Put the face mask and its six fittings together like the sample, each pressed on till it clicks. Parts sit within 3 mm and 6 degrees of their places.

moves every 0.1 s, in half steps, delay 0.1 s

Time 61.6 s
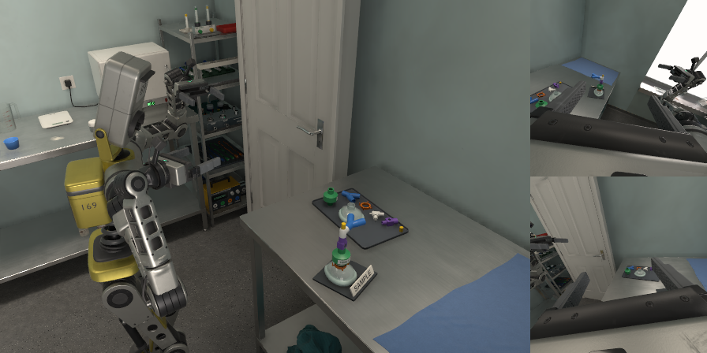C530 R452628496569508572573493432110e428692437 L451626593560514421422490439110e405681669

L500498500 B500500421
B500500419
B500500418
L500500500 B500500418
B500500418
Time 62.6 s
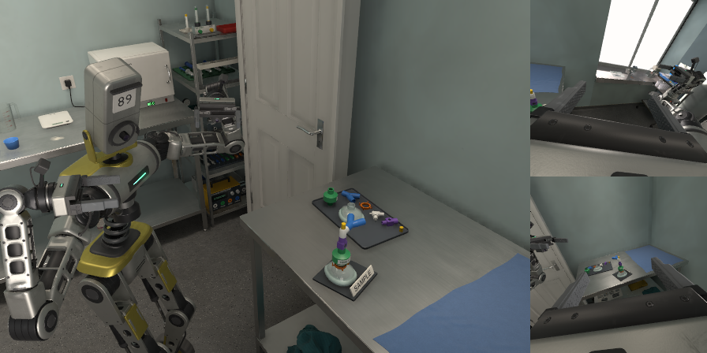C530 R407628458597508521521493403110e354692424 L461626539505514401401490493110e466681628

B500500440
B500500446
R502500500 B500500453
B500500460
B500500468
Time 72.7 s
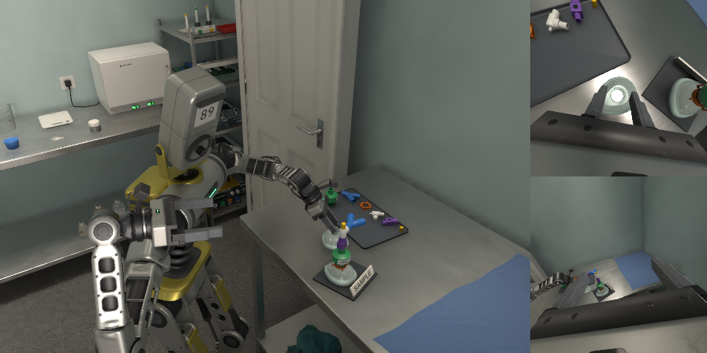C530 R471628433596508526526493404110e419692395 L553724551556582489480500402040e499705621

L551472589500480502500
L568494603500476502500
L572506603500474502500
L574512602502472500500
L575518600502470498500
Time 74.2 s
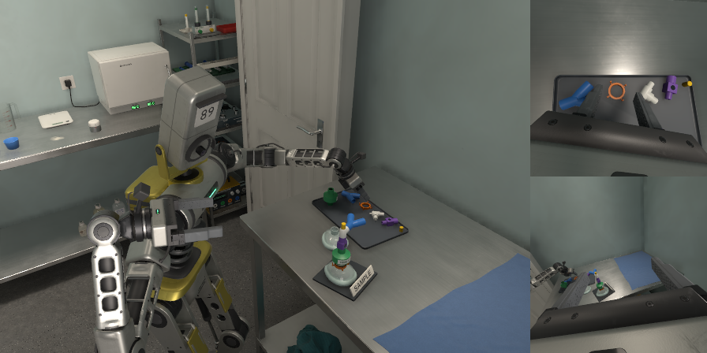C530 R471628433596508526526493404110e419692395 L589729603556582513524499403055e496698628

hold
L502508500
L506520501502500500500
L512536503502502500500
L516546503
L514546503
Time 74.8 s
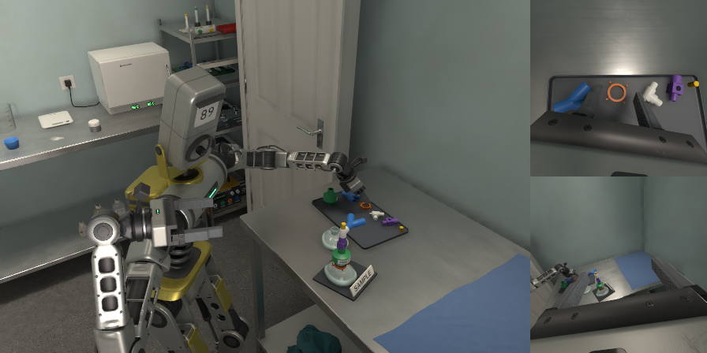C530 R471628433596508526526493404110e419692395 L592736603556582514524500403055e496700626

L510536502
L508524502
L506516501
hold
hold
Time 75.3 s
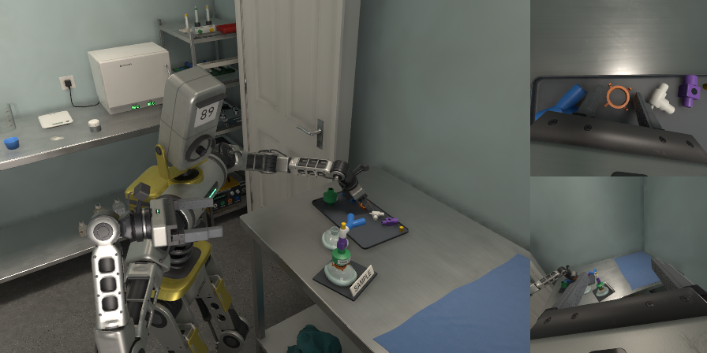C530 R471628433596508526526493404110e419692395 L594742604556582514523500403055e497702624

L500500500500500500460
L500500500500500500460
L500500500500500500460
L500500500500500500490
L500500500500500500490
L500500500500500500490
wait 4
L500490500
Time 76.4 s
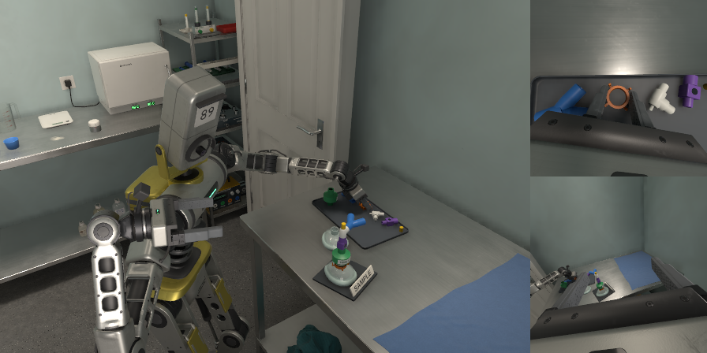C530 R471628433596508526526493404110e419692395 L594742604556582514523500403038e497702624

L498476500500502502500
L497452495500504502500
L491436486502510502500
L470434459502526509500
L450440430501544513500
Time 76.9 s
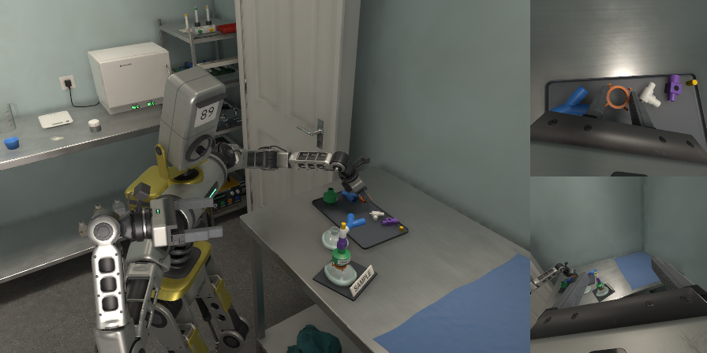C530 R471628433596508526526493404110e419692395 L590729599554584509514502401038e498698627

L437454411501560513500
L431468403499572512500
L427478400498580510500e492494509
L426484398495582505500
L426486396492582500500
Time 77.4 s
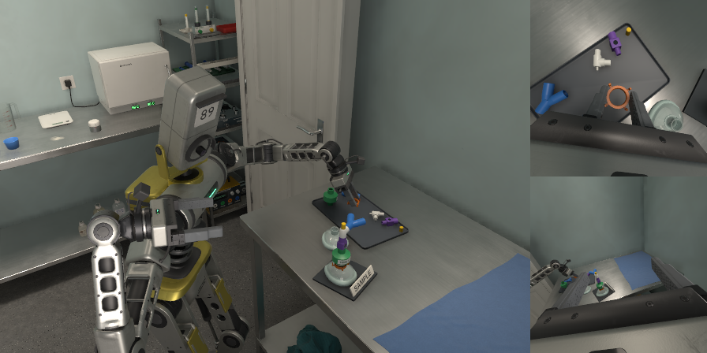C530 R471628433596508526526493404110e419692395 L572720574542588476450500413038e496694630

L426490398491580496500
L427498402489572494500
L433506412490560492500
L454520439491540492500
L477530466495520497500
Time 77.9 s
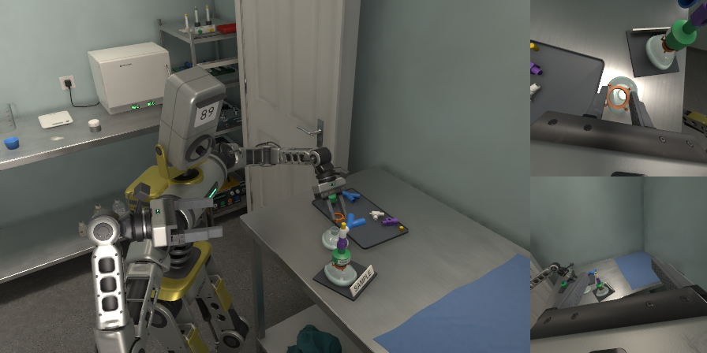C530 R471628433596508526526493404110e419692395 L555721550525583450410500456038e495698629

L490526488498508500500
L498516498
hold
L500502500500500500500
hold
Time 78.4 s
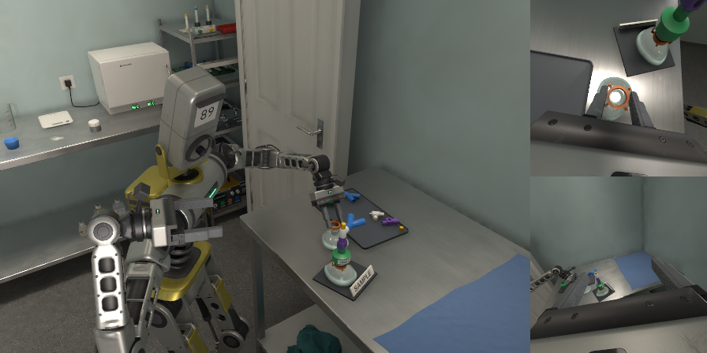C530 R471628433596508526526493404110e419692395 L554725548523582448409500459038e494699628

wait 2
L502506500500498500500
L504512501
L504518501498498500500
L502522500
L500524500
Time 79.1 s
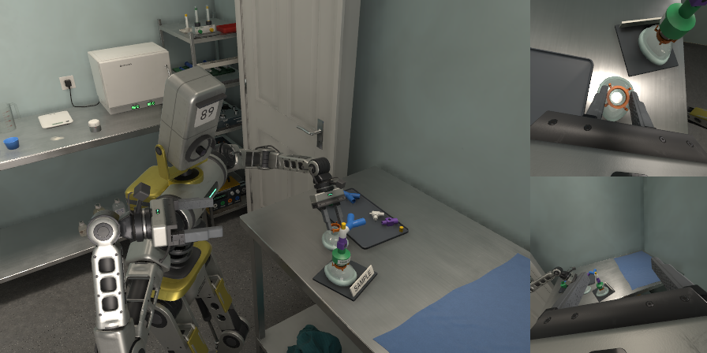C530 R471628433596508526526493404110e419692395 L554728549524582448409500458038e493700629

L498524498
L500516500
hold
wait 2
L500510502
L500518502502500502500
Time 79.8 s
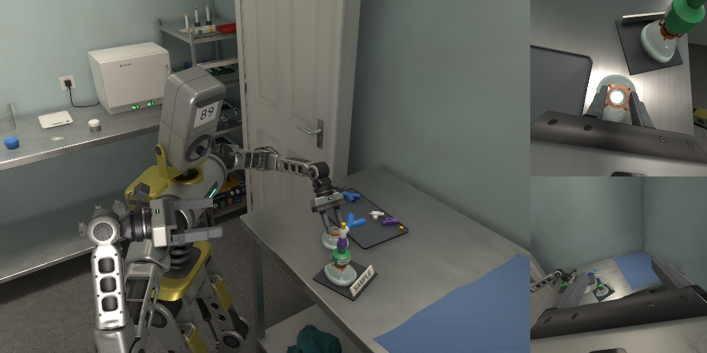C530 R471628433596508526526493404110e419692395 L554731548524581447409500458038e492701629

L498526502503500505500
L498534502505500505500
L497540503507500506500
L495546503507500508500
L495548503
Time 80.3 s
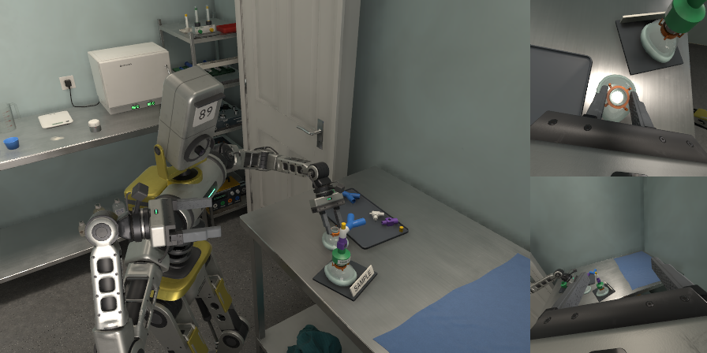C530 R470628433596508526526493404110e419692395 L554731548525581447409500458038e492701629

hold
hold
hold
L498522502503500505500
L500504502502500502500
L500500500500500500500
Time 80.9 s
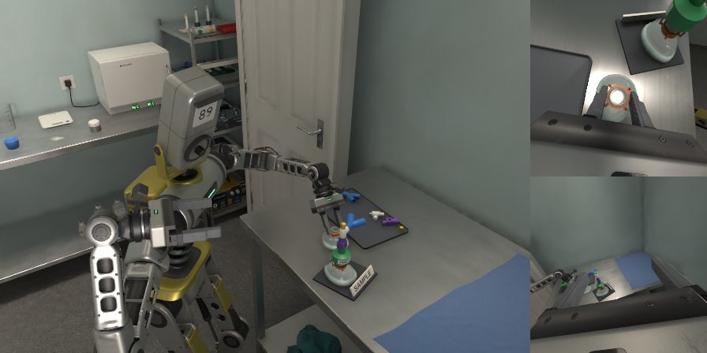C530 R471629433596508526526493404110e419692395 L554732548525581447409500458038e492701629

L500500500500500500513
hold
hold
hold
hold
hold
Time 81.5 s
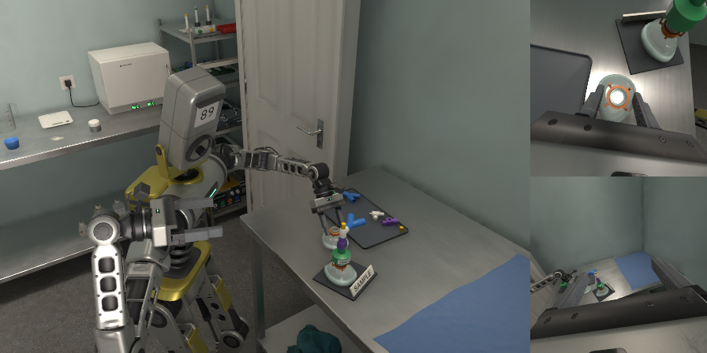C530 R471628433596508526526493404110e419692395 L554732548525581447409500458051e492701629

L499490504
L498476508502500500500
L496454520511500496500
L494442536524502493489
L496448556550504488500
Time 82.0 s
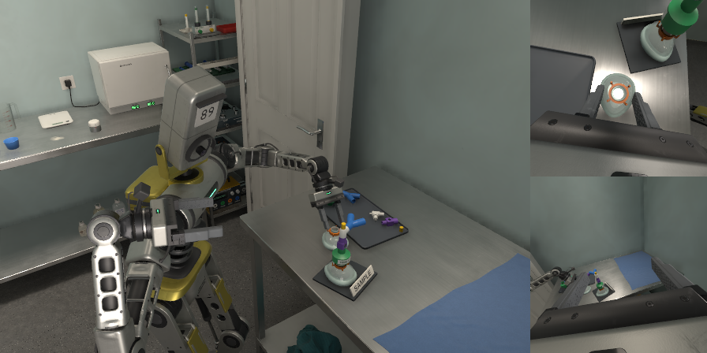C530 R471628433596508526526493404110e419692395 L554725552526584452409504459051e492698630

L500462576573506485500
L505472581583508485500
L504480575584510489500e552476466
L503486564577510496500e544468475
L504488558567512502500e534460483
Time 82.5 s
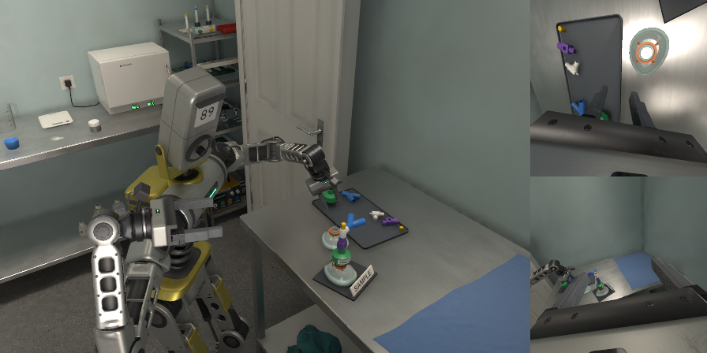C530 R471628433596508525526493404110e419692395 L554716572535592517409538483040e505688625

L503488554560514505500e527446489
L502488556557520510500e519430496
L501488560553524518500e509426504
L503490570548532525500e492436517
L504492585536546534500e461462541
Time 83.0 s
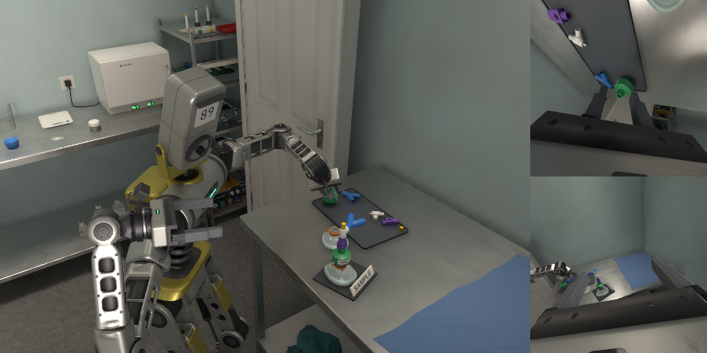C530 R471629433596508525526493404110e419692395 L555713589533577554406525521040e508671625

L506498587521552537500e439484556
L506506577505546532500
L506512557497536522500
L505514534497522512500
L503514515499512506500
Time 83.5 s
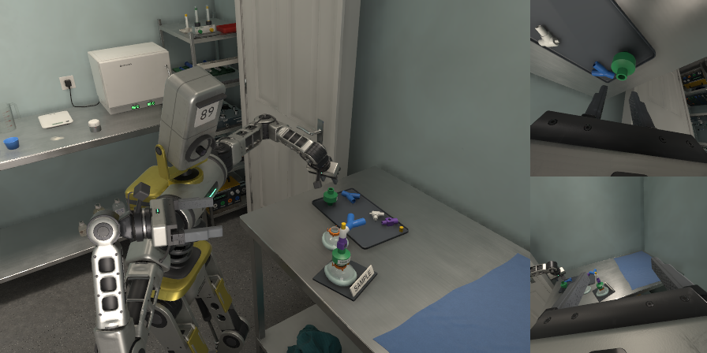C530 R471628433596508526526493404110e419692395 L556714606533581548417501555040e493669637

hold
hold
L500500500
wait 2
L502508502
L503520505
L506534510
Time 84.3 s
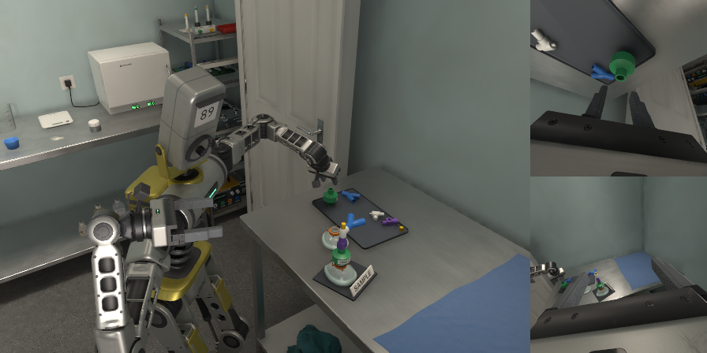C530 R471628433596508526526493404110e419692395 L556716607533582547418500557040e492669637

L509544514
L510544512
L506538510
L505526505
L503516505
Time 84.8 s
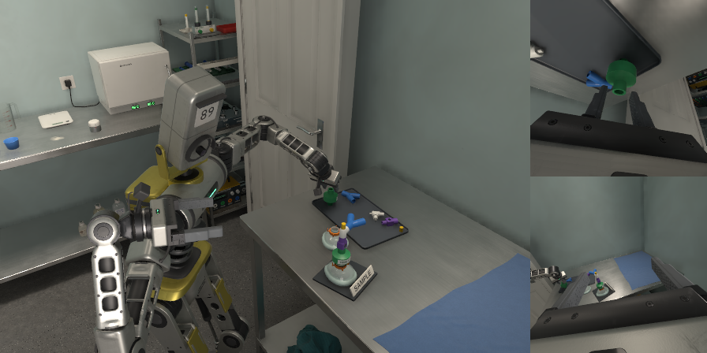C530 R471628433596508526526493404110e419692395 L558727610533582547418500557040e492671637

hold
hold
hold
L500500500500500502460
hold
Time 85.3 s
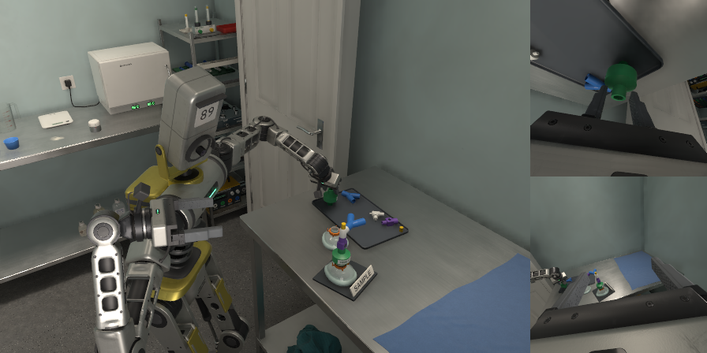C530 R471628433596508526526493404110e419692395 L559728611533582547418500557040e492671637

hold
hold
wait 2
L500488500
L500472498500502500500
L499448487500510502500
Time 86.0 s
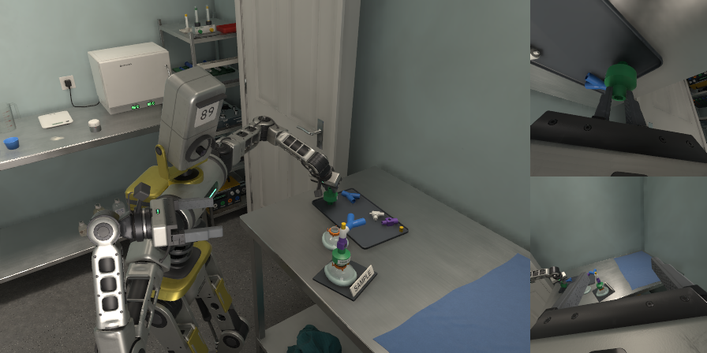C530 R471628433596508526526493404110e419692395 L559725611533582547418500558022e492671637

L498430473496520507500
L497430438493544515500
L495444407490568520500
L494462396490582520500
L493476400489588514500
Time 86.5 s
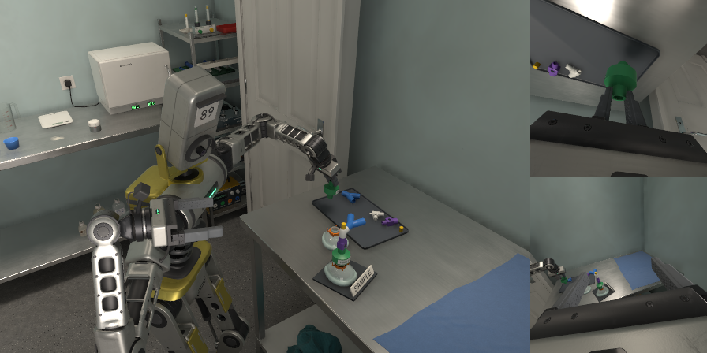C530 R471628433596508526526493404110e419692395 L558710595537589527447496585022e493668637

L494484405490590508500
L494486407489590502500
L494490407491590496500e498494500
L492492404490588490500e500496498
L491494398490586481500e510500494
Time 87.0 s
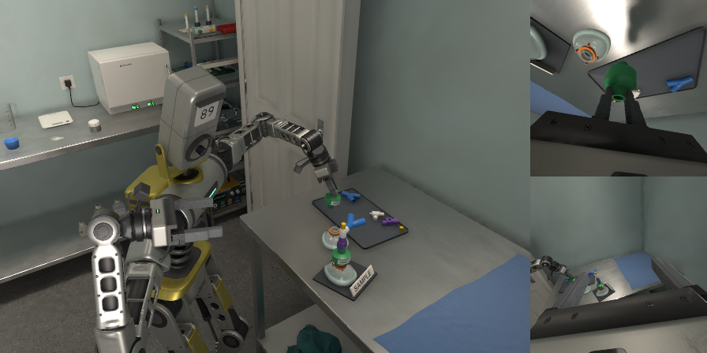C530 R471628433596508526526493404110e419692395 L556706569540590486528503596022e494667636

L491500398491580478500e514504491
L492516423494560480500
L494532452495536487500
L496528479497516493500
L499516496
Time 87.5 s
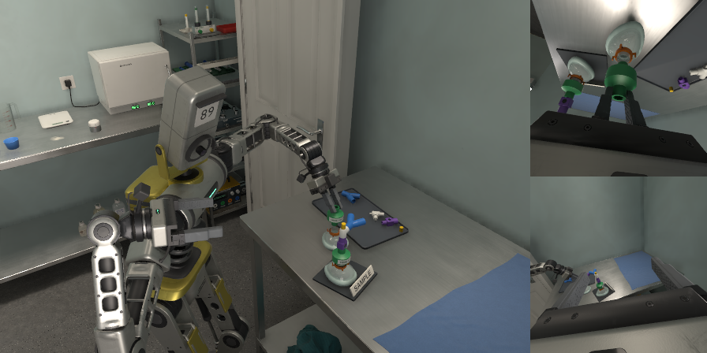C530 R471628433596508526526493404110e419692395 L554710549538582458574500567022e497668634

L500508500500502500500
hold
L502500502
hold
hold
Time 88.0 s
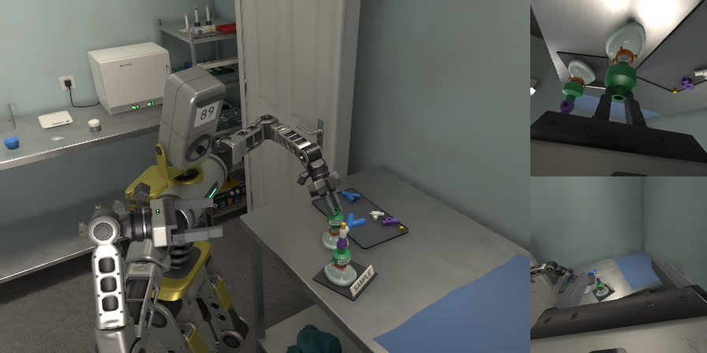C530 R471628433596508526526493404110e419692395 L554712549538582457575500566022e497669635

hold
L502504500
L504508501
L502516500
L500522500
L500526500
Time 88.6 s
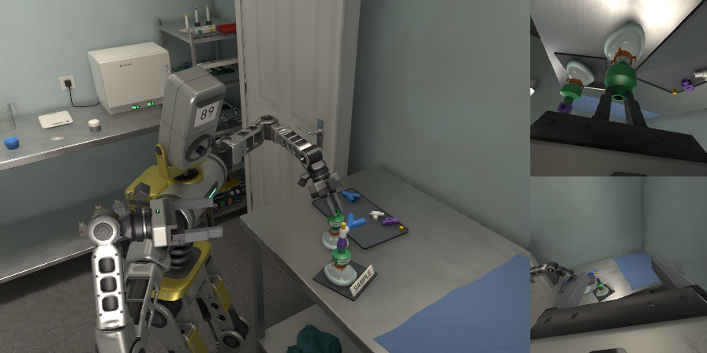C530 R471628433596508526526493404110e419692395 L555715549538582457575499566022e497670634

L500526500
L500516500
hold
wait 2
L498510500502500502500
L498518500
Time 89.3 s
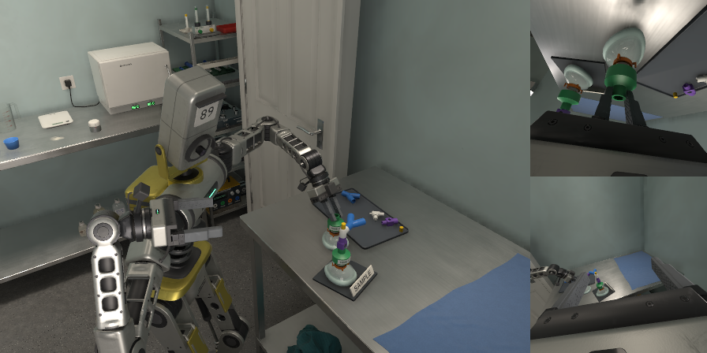C530 R471628433596508526526493404110e419692395 L555718549539582457575499566022e497670634

L498526502503498505500
L496532501
L495540503505500507500
L493546503504500509500
L493548503
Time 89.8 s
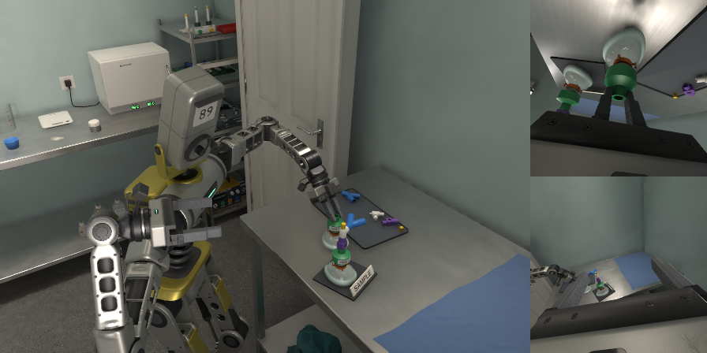C530 R470628433596508526526493404110e419692396 L555718549539582457575499566022e497670634

L493548503506500510500
hold
hold
L498524502503500505500
L500504500502500500500
L500500500
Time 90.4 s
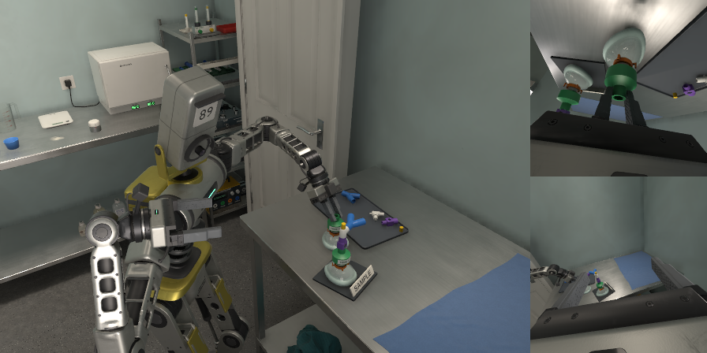C530 R471629433596508526526493404110e419692395 L555718549539582457575499566022e497671634

L500500500500500500513
hold
hold
hold
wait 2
L498488502
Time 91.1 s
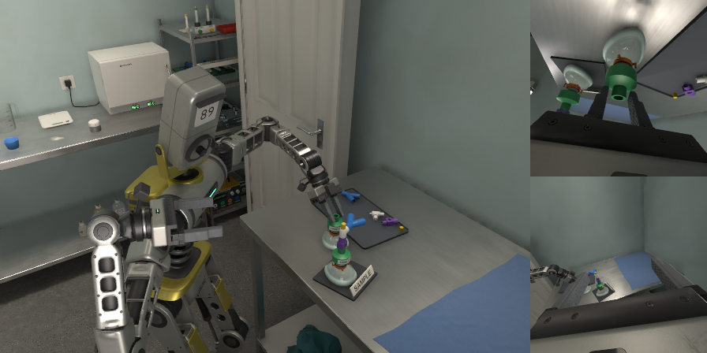C530 R471628433596508526526493404110e419692395 L555718549539582457575499566035e497671635

L495474505500498502500
L497456514496486507500
L502444521490472516507
L519458525484450527500
L540482525480432537500
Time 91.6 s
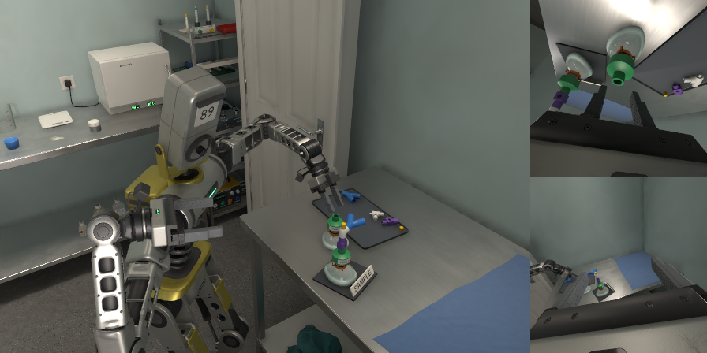C530 R471628433596508526526493404110e419692395 L556707553538583460558512581042e496668635

Re498500500 L548498523477424540500e526492483
L545506520477422538500
L541510519480420537500
L539512517480418535500
L539512517481418533500
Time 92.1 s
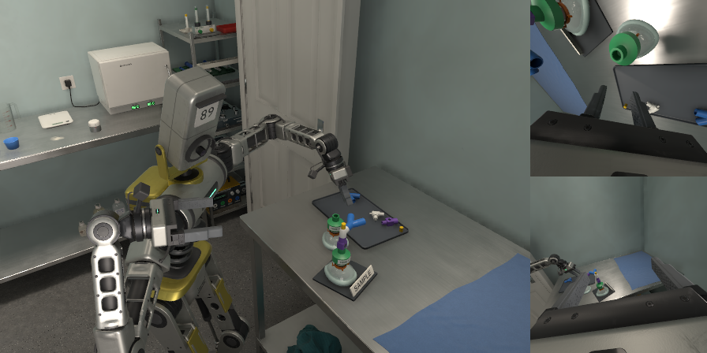C530 R471628433596508526526493404110e419692395 L568708559534589469481539590042e503668630

L537512516481416531500
L536514514482416529500
L536514514482416527500e524494474
L536514514482414525500
L536514514482414525500
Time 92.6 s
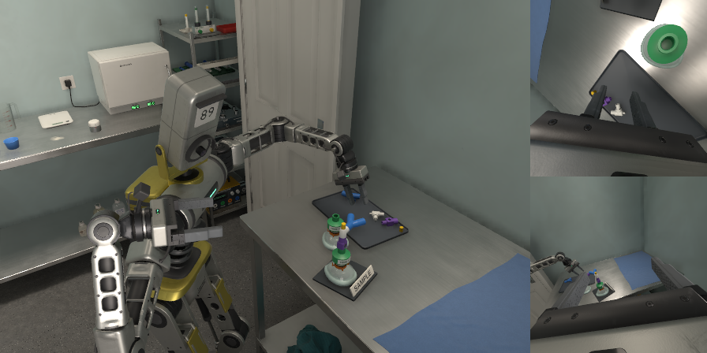C530 R471628433596508526526493404110e419692395 L578712563530593478416536540042e509667624

L536516514485414523500
L536514514485414521500
L536514514486412517500
L536516514488412516500
L537518516488412516500
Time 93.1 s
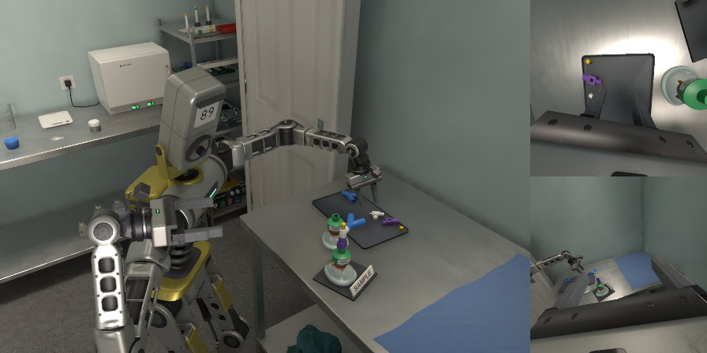C530 R471628433596508526526493404110e419692395 L586715566526596487408520468042e515668618

L539518517489410514500
L542520515489410512500
L544522516492410510500e526500454
L548524516492412509500e526500446
L548526516492416507500
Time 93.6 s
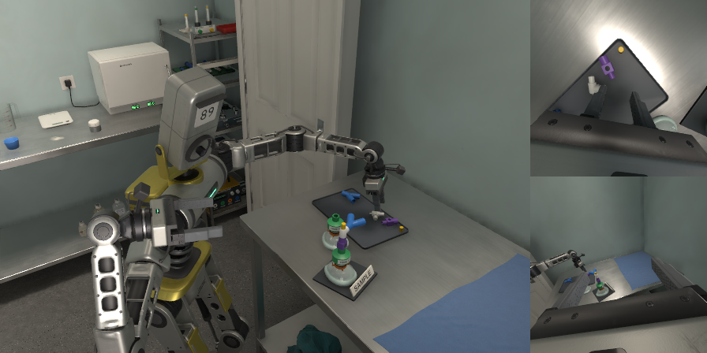C530 R471628433596508526526493404110e419692395 L598721571520598497461505408042e522669607

L542530515495428503500
L534530513498442502500
L523524509498460502500
L511516504498476500500
hold
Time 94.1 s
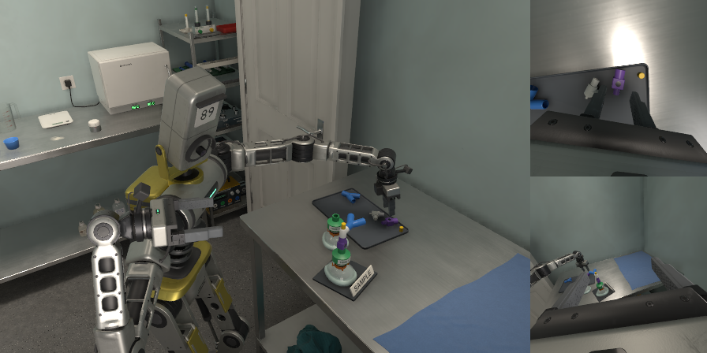C530 R471628433596508526526493404110e419692395 L607728574517598503516500401042e528672591

L502502502500496500500
hold
hold
hold
hold
L500510500
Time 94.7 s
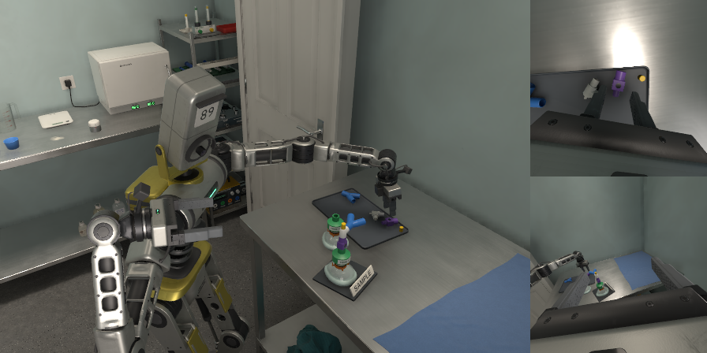C530 R471628433596508526526493404110e419692395 L607729574517598503518500402042e528672590

L502520500
L502536498
L504548499
L504548501
L504540501
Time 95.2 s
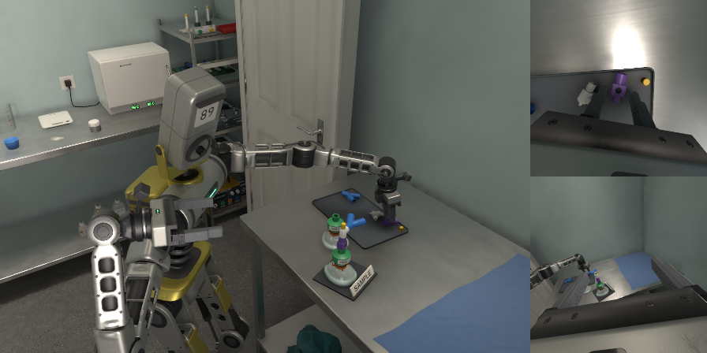C530 R471628433596508526526493404110e419692395 L608738574517599503518500402042e528676587

L502526500
L502516500
hold
hold
L500500500
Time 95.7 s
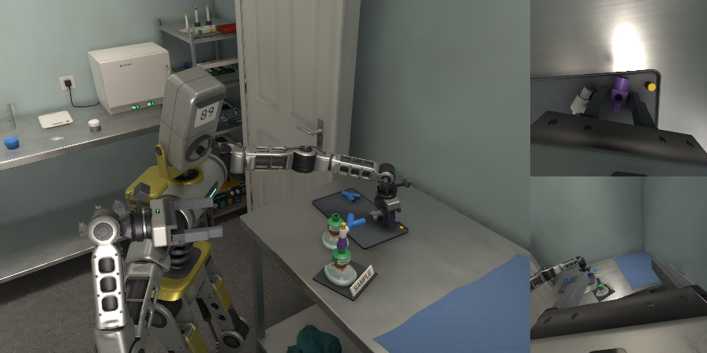C530 R471628433596508526526493404110e419692395 L608742574517598503518500402042e528678585

L500500500500500498460
L500500500500502498460
L500500502500500500475
hold
hold
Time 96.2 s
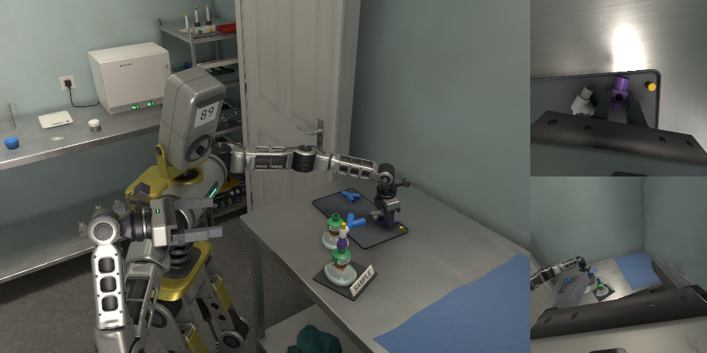C530 R471628433596508526526493404110e419692395 L608742574518598503518500402025e528678586

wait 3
L500490498
L500474498500502500500
L493448496494512501500
L482428490481526502500
L460426479465544503500
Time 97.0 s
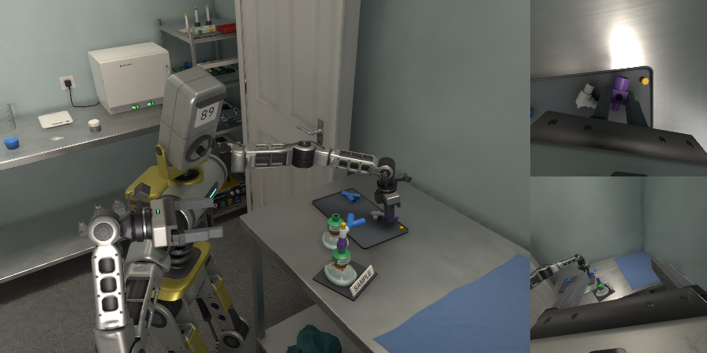C530 R471629433596508526526493404110e419692395 L607734573517598499512497401025e528676589

L440436467451560502500
L432448463441566500500
L432456463437566497500
L432460463432560492500
L430462464427552486500
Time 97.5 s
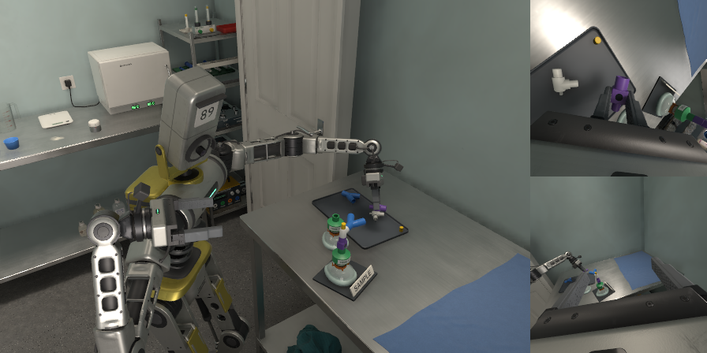C530 R471628433596508526526493404110e419692395 L589718563502581441455448428025e518677612

L432460465425540476500
L431460467426528464500
L433458469431510450500
L436460472437494441500
L444466476450482438500e412498567
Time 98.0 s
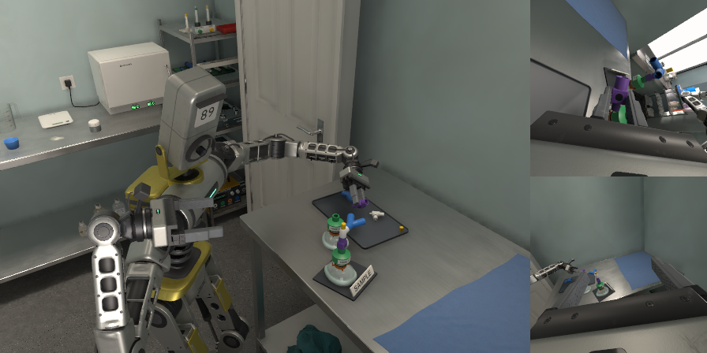C530 R471628433596508526526493404110e419692395 L571707554508529405420444477025e499687630

L453474480462476441500
L456480484473474445500
L456486484480476449500
L456488484484476450500
L462500488487478454500
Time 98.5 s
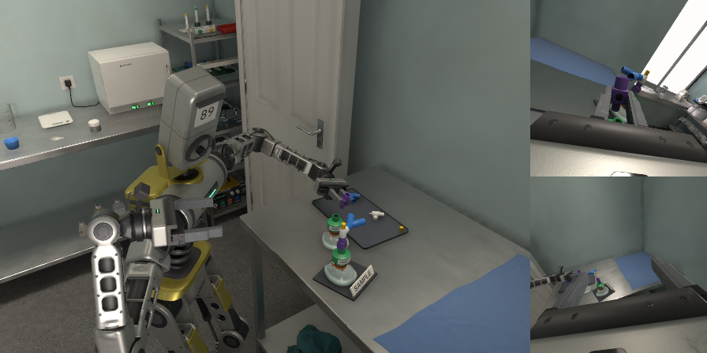C530 R471628433596508526526493404110e419692395 L560702550533497406407479469025e485684639

L473516494492482461500
L484522499493488474500
L494518499497494487500
L498510500e500506498
L500506500
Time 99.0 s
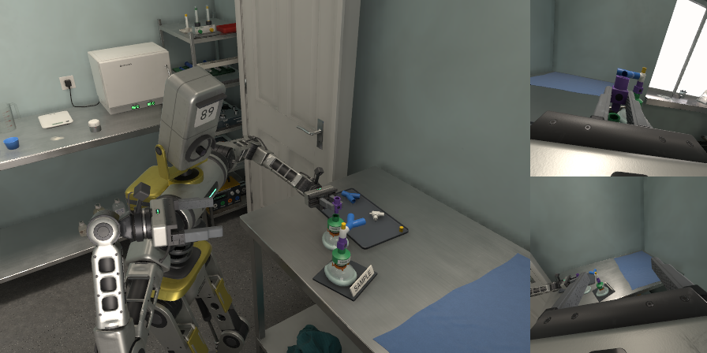C530 R471628433596508526526493404110e419692395 L554705548541482411409500458025e478692640

hold
hold
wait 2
L500506500500498502500
L500512502502496502500
L498518502
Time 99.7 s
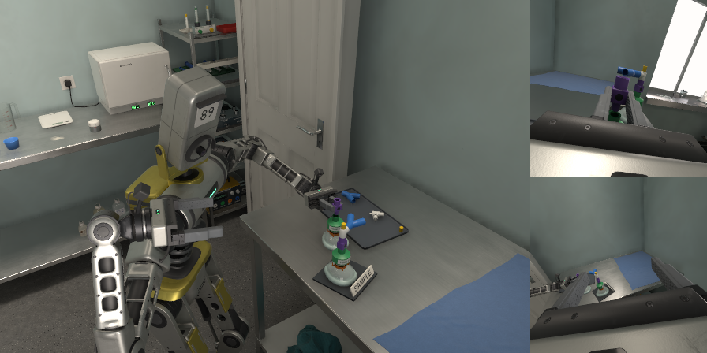C530 R471628433596508526526493404110e419692395 L555707549543483411410499457025e477693640

L498522500
L500524500
L500522500
L500514500
hold
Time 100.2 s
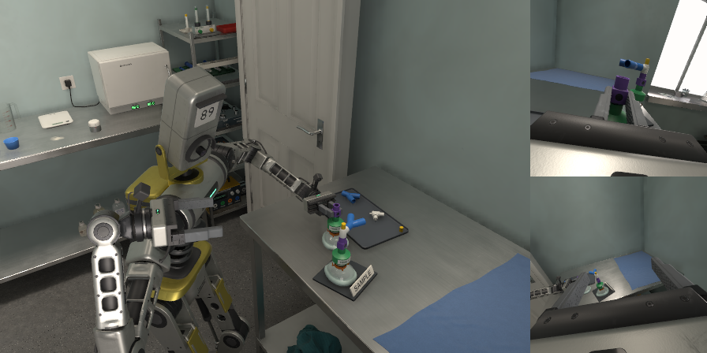C530 R471628433596508526526493404110e419692395 L554712549543483411410499457025e477696639

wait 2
L500510500502500502500
L500516502503498503500
L501522504505498503500
L501530504507498506500
L501536506509498508500
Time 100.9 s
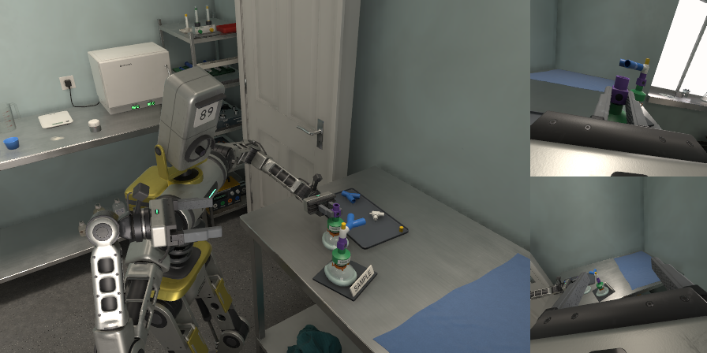C530 R470628433596508526526493404110e419692395 L554712549543482412410500456025e477697638

L501542506510498508500
L501544506
hold
hold
hold
L499522504505500505500
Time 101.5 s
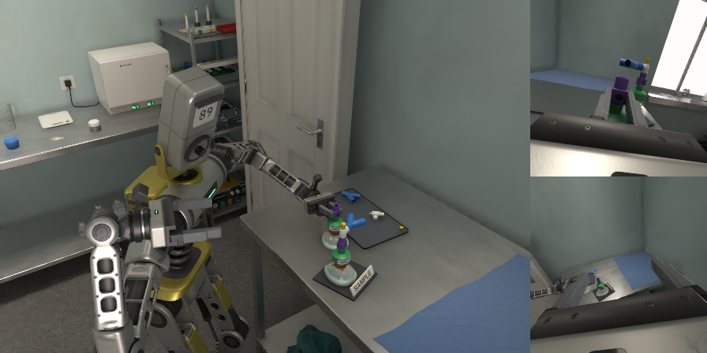C530 R470629432596508526526493404110e419692395 L554712549543483412410500456025e477697638

L500504500502500502500
L500500500
L500500500500500500512
hold
hold
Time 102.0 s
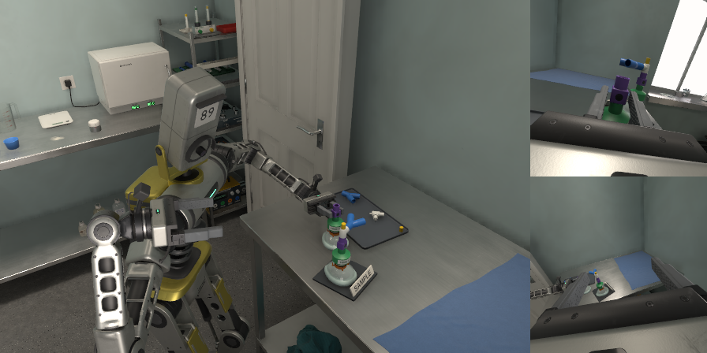C530 R471628433596508526526493404110e419692395 L554712549543483412410499456037e477697638

hold
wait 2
L496494507
L492486517
L485474532e493444521
L486464544498498500524e501414525
